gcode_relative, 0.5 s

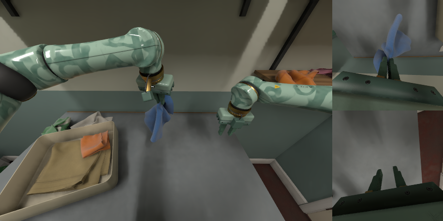R 466 -261 168, 0 0 -100, -8 -100 0, 31. L 515 22 303, 31 -14 -94, 34 94 -2, 6. Base. Head 0 40. Camera 154 0 556, 77 0 -64, 0 -100 0

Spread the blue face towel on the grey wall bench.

T2 G91 G1 X0.0 Y0.0 Z0.0 A0.0 B0.0 C0.0 S4.2
M100 (base) -65.6 -2.9 0.0
